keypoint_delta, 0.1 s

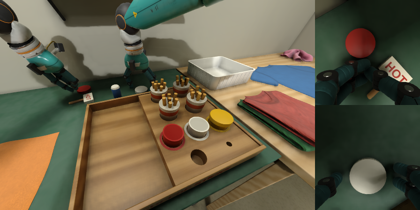R -72 250 422, 4 99 12, 97 -1 -23, 73, tips 0 -45 146, 12 45 147, -12 45 146. L -327 222 374, 8 94 33, 97 0 -24, 0, tips 0 4 145, 12 -4 147, -12 -6 146. Base. Head -20 40. Camera 272, 0 64 76, 100 0 0

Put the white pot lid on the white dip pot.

R501501511493503481502501479t500500500i500499500m500500500 L500500500t500498499i500502499m500500499 B500500500
